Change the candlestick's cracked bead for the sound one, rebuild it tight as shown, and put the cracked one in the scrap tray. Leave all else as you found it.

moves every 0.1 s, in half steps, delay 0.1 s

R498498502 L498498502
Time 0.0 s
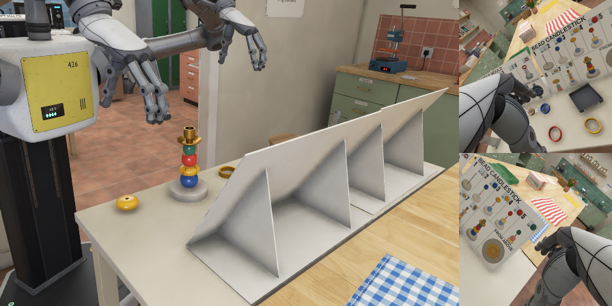C523 R460545393500600500586500449104t509490633i525612635m507613635r489613631e367532374 L507542502500600500414500551104t509510633i525388635m506387635r489387631e487531595

hold
Lr499511501
Lr499545493
Li501500500r500563468
Lr501553444
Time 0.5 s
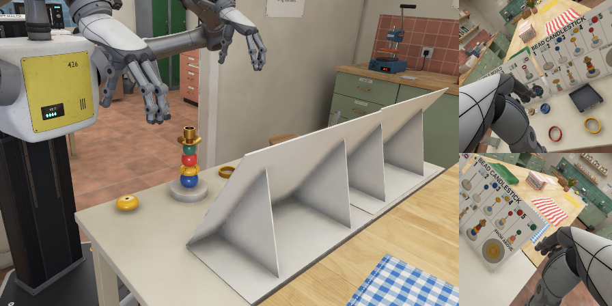C523 R460545393500600500586500449104t509490633i525612635m507613635r489613631e367532374 L507542502500600500414500551104t509510633i525388635m506387635r487434622e487531595

Lr502523451
Lr501504474
Lr500500492
Lr500500497
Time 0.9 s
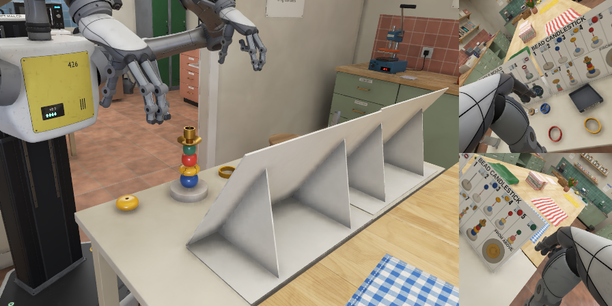C523 R460545393500600500586500449104t509490633i525612635m507613635r489613631e367532374 L507542502500600500414500551104t509510633i526388635m506387635r489457573e487531595

hold
Rr500489501
Rr499455493
Ri501500500r499437468
Rr500448443
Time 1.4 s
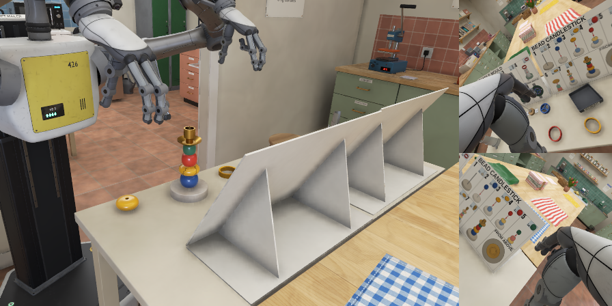C523 R460545393500600500586500449104t509490633i525612635m507613635r488581629e367532374 L507542502500600500414500551104t509510633i526388635m506387635r489457571e487531595

Rr500477450
hold
Rr501500492
Rr501500498
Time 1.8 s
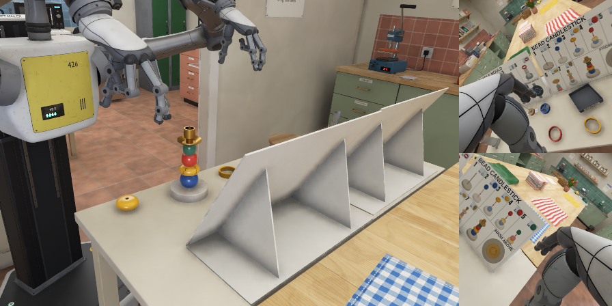C523 R460545393500600500586500449104t509490633i526612635m507613635r488543572e367532374 L507542502500600500414500551104t509510633i526388635m506387635r489457571e487531595

B501495500
B502484500
B504469500
B507456499
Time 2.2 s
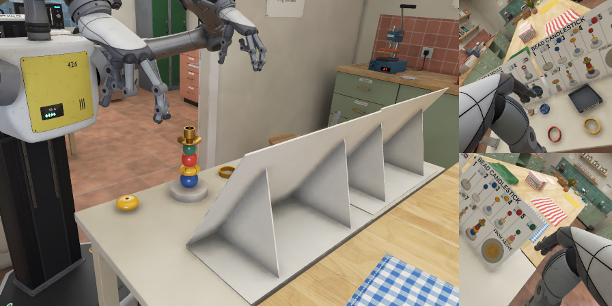C523 R459544391499600499586500449104t509490633i526612635m507613635r489543571e364532368 L506542499499600499414500551104t509510633i526388635m506387635r489457571e485531589

B508447499
B508444499
B507448499
B506457499
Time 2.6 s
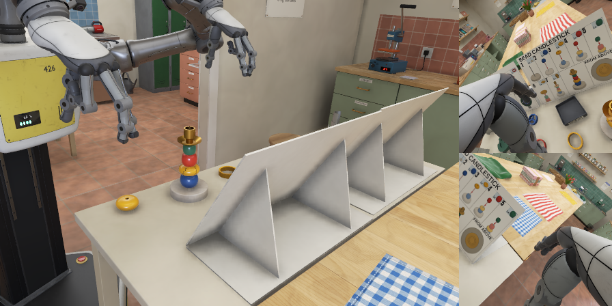C523 R449545367500600501586500449104t509490633i526612635m507613635r489543571e355532346 L496542475500600500414500551104t509510633i526388635m506387635r489457571e476531567

B505470500
B503485500
hold
hold
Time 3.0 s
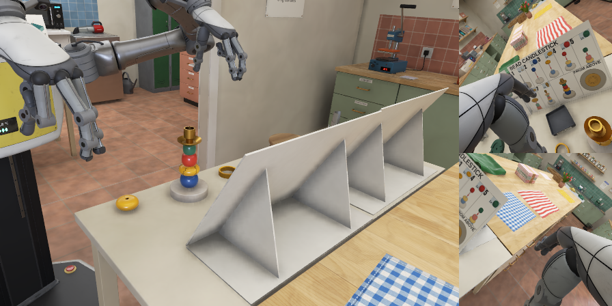C523 R445545357500600501586500449104t509490633i526612635m507613635r489543571e352532339 L492542465500600501414500551104t509510633i526388635m506387635r489457571e473531560

hold
hold
hold
hold
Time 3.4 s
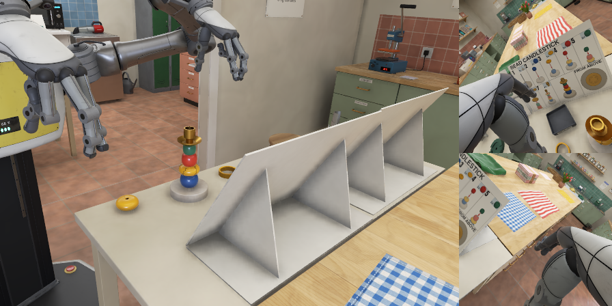C523 R445544358500600500586500449104t509490633i526612635m507613635r489543571e352532339 L493542466500600500414500551104t509510633i526388635m506387635r489457571e473531560

hold
hold
hold
R499500518502500498500t500503501i500499501m500499500 L494504499t500497501i500502501m500501500
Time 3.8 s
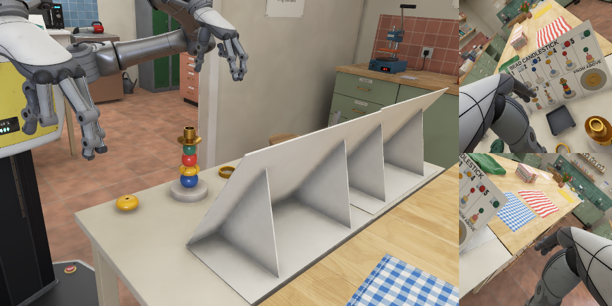C523 R445545358500600500586500449104t509490633i526612635m507613635r489543571e352532339 L493542466500600500414500551104t509510633i526388635m506387635r489457571e473531560

R502504539507500495500t501506501i500495501m500496500 L488510496t501494501i500505501m500505500
R506516564511500494500t501509501i500492501m500492500 L487512496t501491501i500508501m500508500
R509528579513500492500t502510500i500491500m500490500 L488512496t502490500i500508499m500510500
R512538585516500490500t501508499i500497498m500489500 L489514494t502491499i500503498m500510500
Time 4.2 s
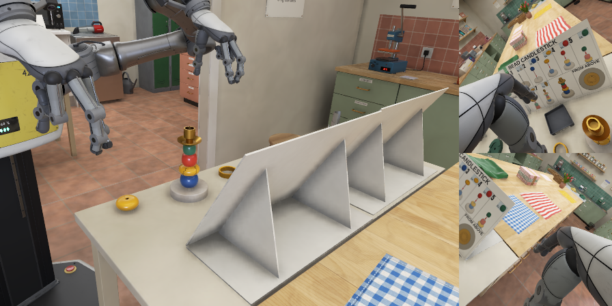C523 R447547368503600506586500448090t510498634i525602638m506607635r489543571e355534339 L491544465500600500414500551090t510502634i525398638m506394635r489457571e473532559

R516546586518500489500t500502500i500499498m500495500 L487516492t501491500i500502498m500510500
R517552584518500489500t500502500i500502499m500496500 L484520487t501491500i500503499m500511500
R517556582518498489500i500498500 L482526485t502490500i500507500m500511500
R517558582518498491500t500506500i500498500m500498500 L481528483t502490500i500510500m500511500
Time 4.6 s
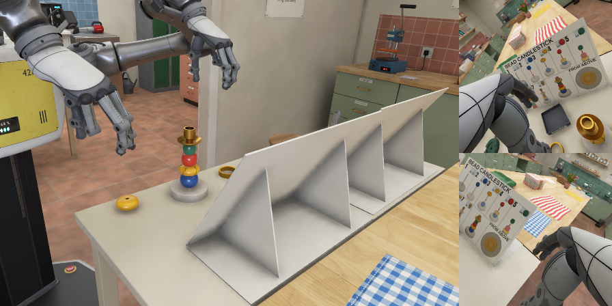C523 R450556384510598516586500448081t511503634i526601636m506599635r489543571e359540340 L489547463500600500414500551073t512492634i525401636m506406635r489457571e474533558

R517558580518500491500t501518499i500492500m500492499r500500498 L479526482t502490500i500510500m500511500
R518558578518500489500t500499500i500499500m501500500r501500500 L481526481t500497500i500510500m500505500
R518560578518500489500r500500501e532564513 L481526481t500498500i500510500m500504500
R520560578518500489500 L481526481t500498500i500505500
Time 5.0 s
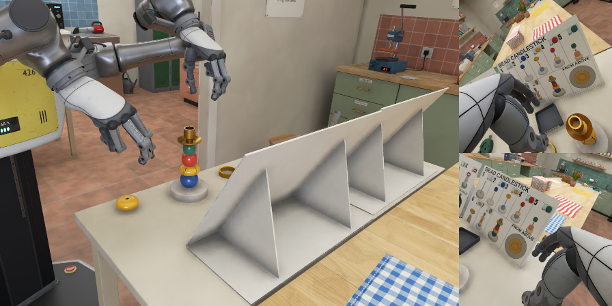C523 R456571404518593530586500449068t512511634i526596636m507595635r490543571e368553343 L485554459500600500414500551048t513481634i525415636m506419635r489457571e476537554

R520560578518500489500m500502500 L483526481i500504500
R520562578518500489500 L483526481t501490499i500505499m500505499r500500499
R520562576518500489500 L483524483t500499500i500501500m501500500r501500500
R522562575518500489500 L484518485t500501500
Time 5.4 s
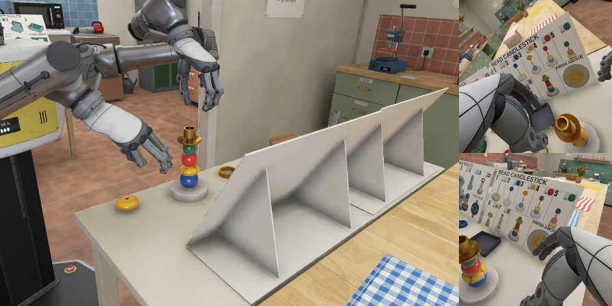C523 R461584421525587542586500448077t511504634i526598636m507598635r489543572e375566348 L481560454500600500414500551037t514475634i525422635m506422635r489457571e477540550

R522562575518500489500 L488514486r500500501
R525558573516500488500e526576539 L490512488m500499500
R524552567514500490500e524570540 L491510490
R520536550509500493500e521548534 L491508492
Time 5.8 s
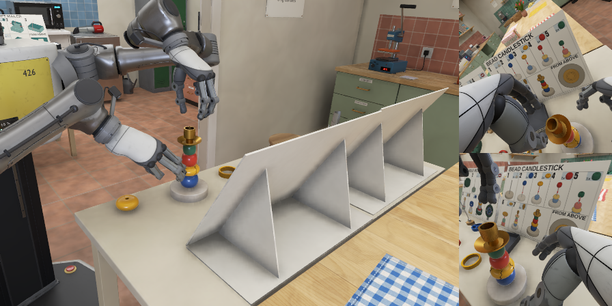C523 R466595436531580552586500449077t511504634i526598636m507598635r489543572e380577354 L480564452500600500414500551042t514478634i525420636m507420635r489457571e478541548

R515522531 L491506492
R508510515 L493504495
L496500497
hold
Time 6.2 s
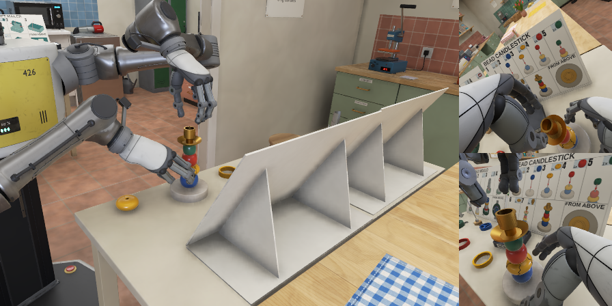C523 R470601444533577555586500449077t511504634i526598636m507598635r489543572e384584359 L478565450500600500414500551042t514478634i525420636m507420635r489457572e479542546

hold
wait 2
R496496499 L496498499
L494496499
R496496499
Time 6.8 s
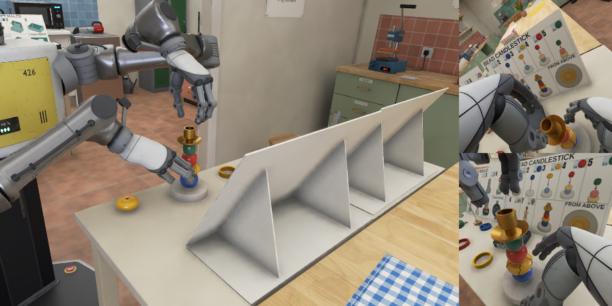C523 R470601444533577555586500449077t511504634i526598636m507598635r489543572e384584359 L478565450500600500414500551042t514478634i525420636m507420635r489457572e479542546

hold
hold
hold
R501514504 L498500500500506498500t500497500i500504500m500503500
R507530509 L498502500500512498500t500494499i500504499m500503499r500500499
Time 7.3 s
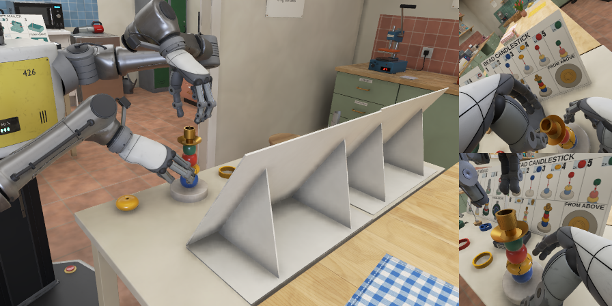C523 R470602444533577555586500449077t511504634i526598636m507598635r489543572e384584359 L478565450500600500415500553041t514478634i525421636m507421635r489457572e479542546

R506534511 L498506502500520500500t502475494i499513497m499512497r500500497
R503530509 L498510500500528500500t500499500i500501500m500502500r500499500
R499518506 L498510500498534500500t500493499i500504500m500504500r500499500
L496510499498534500500t498511503i501495502m500496502r500500502
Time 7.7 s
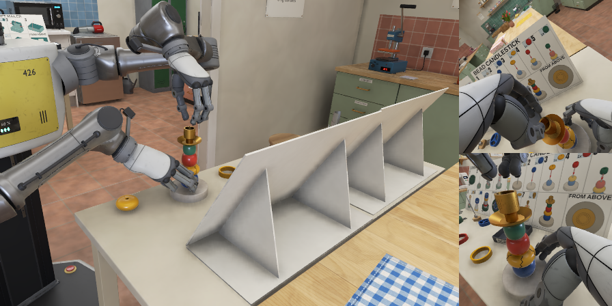C523 R471608446533577555586500449077t511504634i526598636m507598635r489543572e384588361 L478567450501600500425500566023t516466632i525428635m507427634r489456570e478544549

L498510500500534500500
L498512500500534500500
L498512500500534500500i500499500
L496510499500534500500
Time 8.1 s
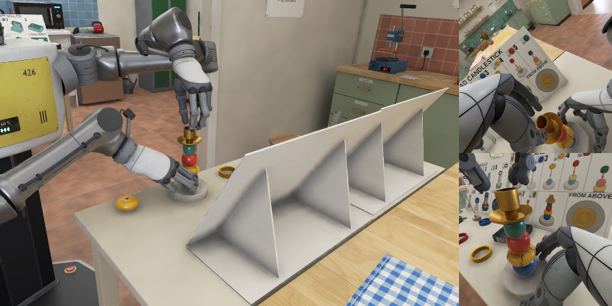C523 R471608446533577555586500449077t511504634i526598636m507598635r489543572e384588361 L478570450501600500447500585033t515474634i526425636m507425635r489456572e477548555

L496512499500534502500
L498512500500534502500
L498510500498532500500
L496510501498528500500
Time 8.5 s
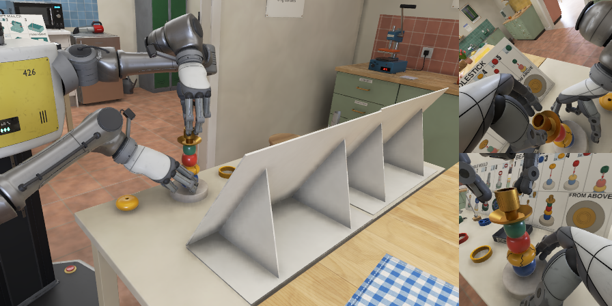C523 R471608446533577555586500449077t511504634i526598636m507598635r489543572e384588361 L478573450500600500470500595033t515474634i526425636m507425635r489456572e476551558

L496508501500522500500
L498504500500522500500e500502500
L498500498502548500500
L498500500502580500500
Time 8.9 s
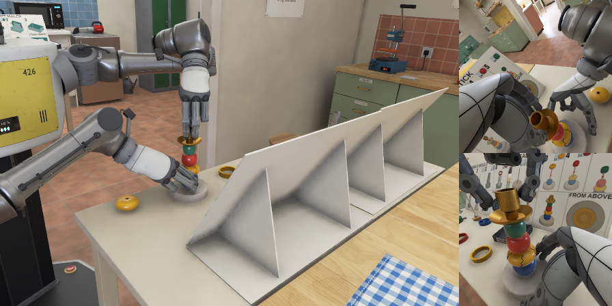C523 R471608446533577555586500449077t511504634i526598636m507598635r489543572e384588361 L478574450501600500487500599033t515474634i526425636m507425635r489456572e476552559

L496498499500596500500
L496496497500600500500
L496496497500602500500
L496498497502602500500
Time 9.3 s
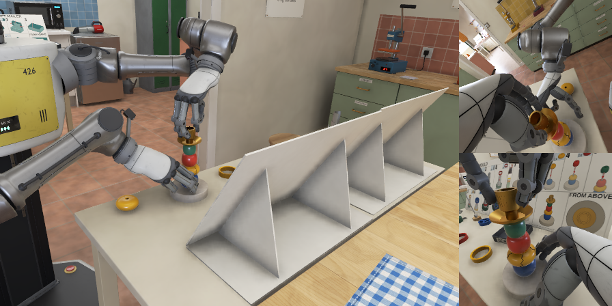C523 R471608446533577555586500449077t511504634i526598636m507598635r489543572e384588361 L479575450501600499562500578033t515474634i526424636m507425635r489456572e479555547

L496498499504600501500
Re502500500 L494498499504600501500e508476402
L496498499502602500500e502434415
L496496499502600498500e495410422
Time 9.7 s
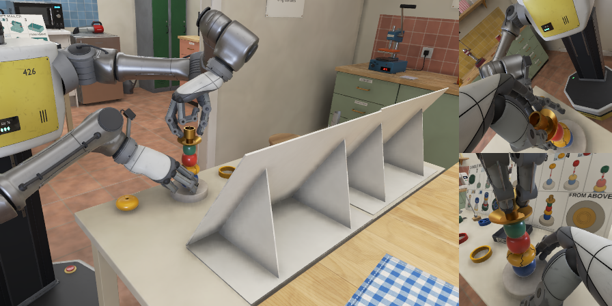C523 R471608446533577555586500449077t511504634i526598636m507598635r489543572e384588361 L478575450500600498599501514033t515474634i526424636m507425635r489456572e481549529

L496494499503600496500e489408419
L496494499503600496500e478390423
L498496500505600497500e461366427
L498496502505600497500e451372429
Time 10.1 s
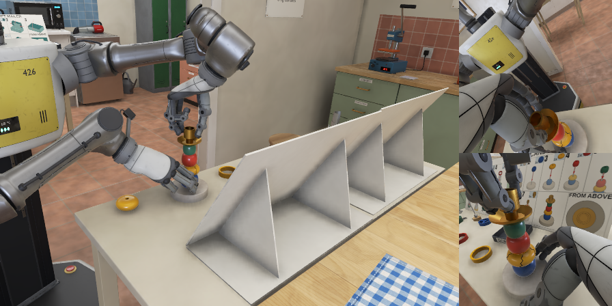C523 R471608446533577555586500449077t511504634i526598636m507598635r489543572e384588361 L478575450500600498587500451033t515474634i526424636m507425635r489456572e478533519

L499494504503600496500e453400442
L499494504503600496500e458422457
L499494504503600496500e466440472
L499496504503594496500e481466491
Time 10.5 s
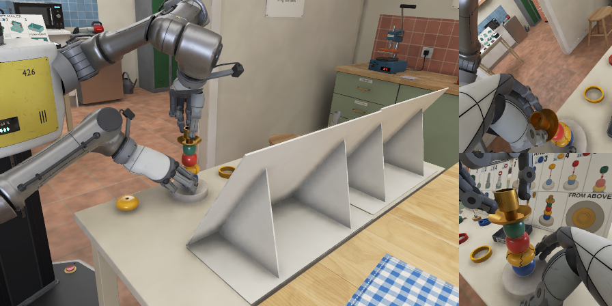C523 R471608446533577555586500449077t511504634i526598636m507598635r489543572e384588361 L478575450499600499531499405033t515474634i526424636m507425635r489456572e469510508

L498498502500560498500
L500498502500522498500
L500498502
hold
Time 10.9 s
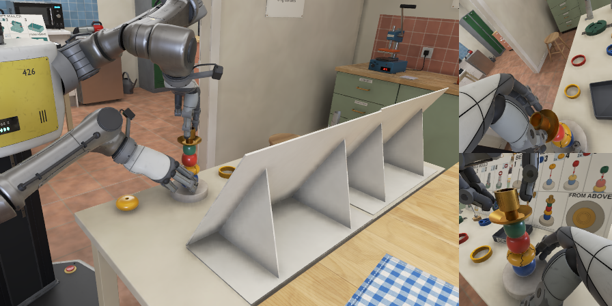C523 R471608446533577555586500449077t511504634i526598636m507598635r489543572e384588361 L478575450499600500496500400033t515474634i526424636m507425635r489456572e467506508

hold
R498504502
R498510502
R498512502
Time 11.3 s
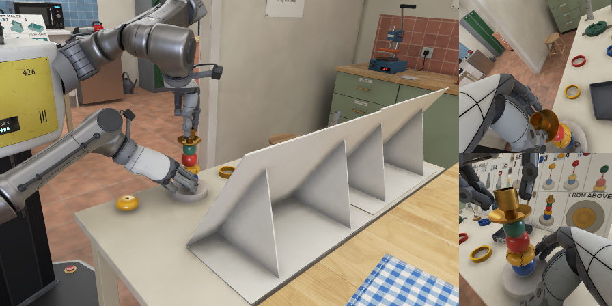C523 R471609446533577555586499449077t511504634i526598636m508598635r489543572e384588361 L478574450500600500496500400033t515474634i526424636m507425635r489456572e467506508

R498512502m498500501
R500512502502500502500
R500512502
Rm497500502
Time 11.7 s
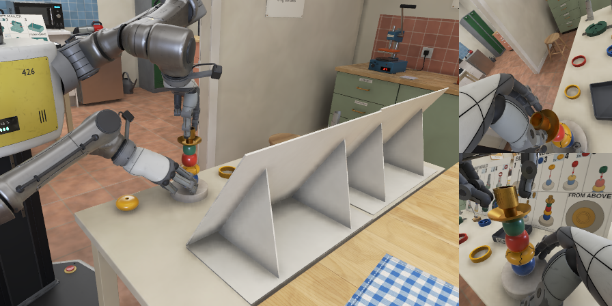C523 R471609446534576555586498449077t511504634i526598636m509598634r489543572e383589361 L478574450500600500496500400033t515474634i526424636m507425635r489456572e467506508

Rm496500502
R500514502
Rm495500502
hold
R497512504
Rm494501502
R500514502
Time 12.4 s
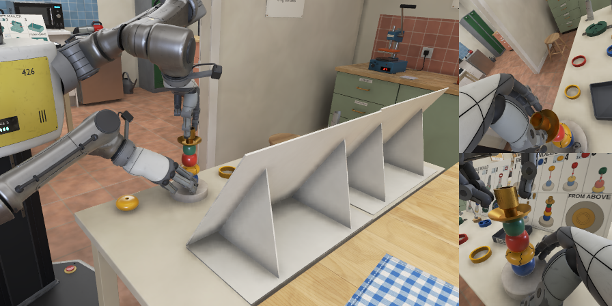C523 R471609446535576554586497449077t511504634i526598636m508597635r489543572e383589361 L478574450500600500496500400033t515474634i526424636m507425635r489456572e467506508

R500514502
hold
Lt500498500i500503500m500502500
Rm494501501 Lt501494500i500506500m500505500
L498500502500498500500i500506500m500505500
R498514502 Lt500498500i500506500m500505500
L500500502500498500500t500501500i500506500m500505500
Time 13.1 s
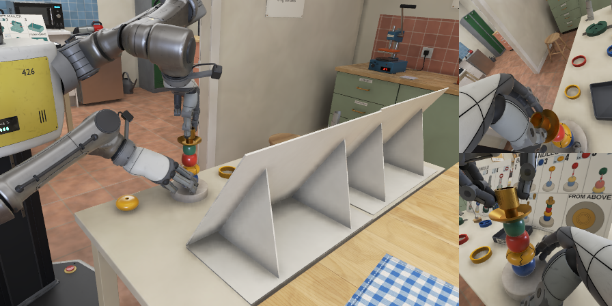C523 R471609446535576555586497449077t511504634i526598636m507597635r489543572e383589361 L478574450500600500496500400026t515471635i526430636m507429635r489456572e467506508

L500500502500496500500i500504500m500505500
R500512500 Li500501500m500505500
L498500500500498500500i500500499m500505500
L498498500500498500500t501494499i499505499m500502499
